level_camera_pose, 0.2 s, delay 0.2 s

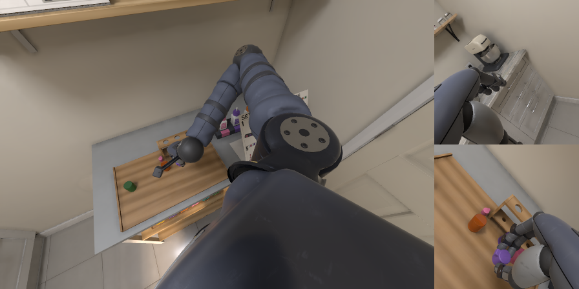R -154 534 285, 0 100 0, -68 0 73, 14, tips 14 32 124, 23 61 125, 6 59 125, -10 43 56, -22 41 51. L -553 317 -189, -33 94 10, 90 34 -26, 96, tips 15 12 123, 21 -106 124, 4 -106 125, -13 -107 122, -28 -104 102. Base. Head -54 55. Camera 708, 0 82 57, 100 0 0
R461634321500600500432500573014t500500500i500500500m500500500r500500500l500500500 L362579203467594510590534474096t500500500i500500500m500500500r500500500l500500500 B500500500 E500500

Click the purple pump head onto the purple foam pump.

R477632341500600499415501553000t502515495i498491497m500493497r500499500l501499501
